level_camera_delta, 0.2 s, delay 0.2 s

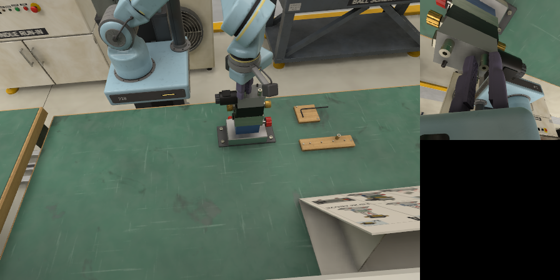R 55 441 433, 1 100 0, -73 0 -68, 16. Base. Camera 654, -5 83 56, 100 5 0

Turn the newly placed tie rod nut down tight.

R506499498499390500500 B500500500
